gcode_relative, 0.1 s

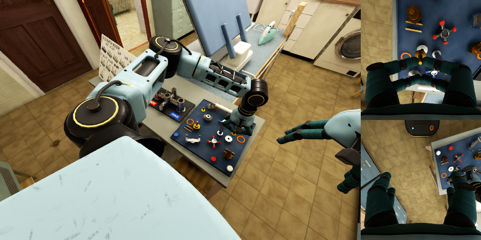R 411 -19 332, 0 0 -100, 0 100 0, 112, tips 19 -66 131, 19 66 131, -19 66 131, -19 -66 131. L 487 189 106, 1 0 -100, -46 89 0, 3, tips 19 9 109, 19 -11 109, -19 -6 108, -19 7 108. Base. Head 54 53. Camera 98 60 633, 35 48 -80, 81 -59 0

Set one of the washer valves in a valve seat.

T2 G91 G1 X-4.7 Y20.8 Z7.1 A0.0 B0.0 C0.0 S0.0
